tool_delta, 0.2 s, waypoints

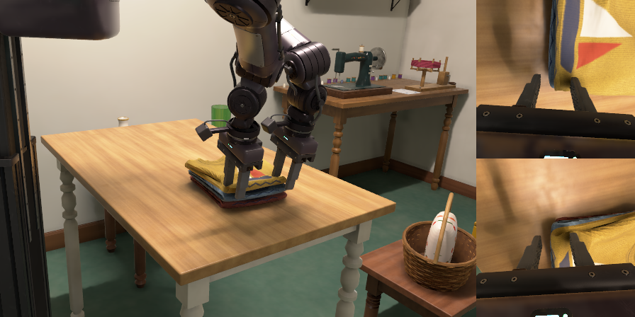R 10 370 913, -8 98 20, -51 -21 84, 42. L 124 371 981, -15 98 15, -49 -20 85, 44. Base. Camera 1211, 2 32 95, 100 -5 0

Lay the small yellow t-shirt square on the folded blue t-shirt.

R500499496502500500502 L500498497502499500499 B500500500
